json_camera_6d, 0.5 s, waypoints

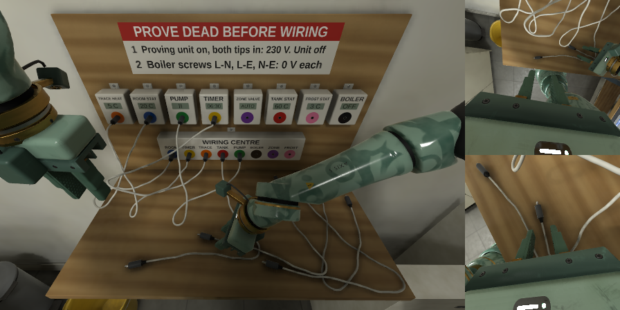R -22 200 483, -48 58 66, 30 -60 74, 32. L -214 52 294, 3 69 72, 100 4 -9, 30. Base. Head 0 39. Camera 592, 0 -78 -63
{"right": {"position": [-0.022, 0.200, 0.483], "rotation": [-0.822, -0.559, -0.112, 0.305, -0.597, 0.742], "gripper": 0.032}, "left": {"position": [-0.214, 0.052, 0.294], "rotation": [0.088, -0.724, 0.684, 0.995, 0.040, -0.086], "gripper": 0.030}, "base": [0.000, 0.000, 0.000], "head": [-0.001, 0.681]}

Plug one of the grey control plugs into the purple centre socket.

{"right": {"position": [-0.022, 0.184, 0.470], "rotation": [-0.822, -0.559, -0.111, 0.305, -0.596, 0.743], "gripper": 0.032}, "left": {"position": [-0.214, 0.052, 0.294], "rotation": [0.088, -0.724, 0.684, 0.995, 0.040, -0.086], "gripper": 0.030}, "base": [0.000, 0.000, 0.000], "head": [0.001, 0.680]}
